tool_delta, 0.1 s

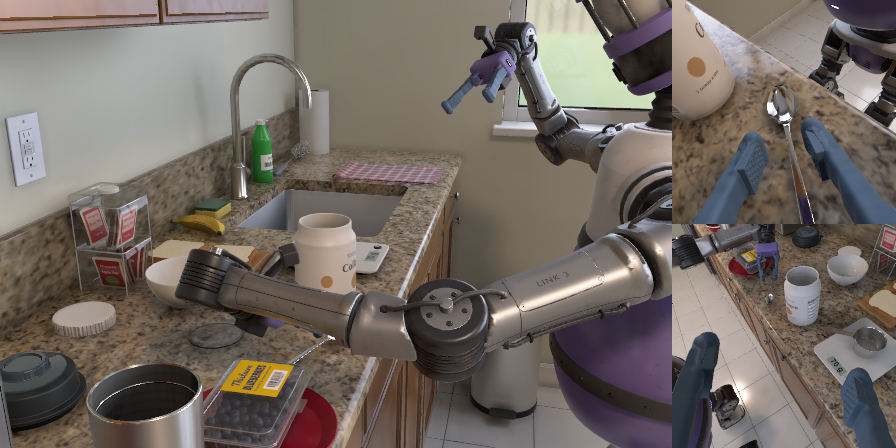R 264 181 1359, -57 54 -62, -55 30 78, 100. L -47 462 940, 60 57 56, 68 1 -73, 30. Camera 1438, 0 31 95, 100 1 0

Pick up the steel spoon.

R500500500 L484500506496500503500
